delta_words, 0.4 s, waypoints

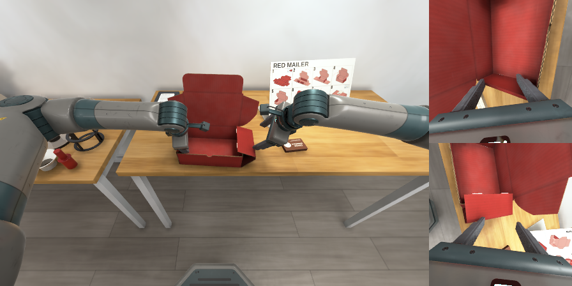R 178 440 461, -19 84 51, 35 -43 83, 90. L -123 481 484, -5 85 53, 9 53 -84, 91. Base. Head 0 46. Camera 544, 0 72 69, 100 0 0

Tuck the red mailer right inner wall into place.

R left 39 up 11 away 4 tipright 7 L left 2 down 13 near 1 tipnear 3 close 2 B500500500 E499500
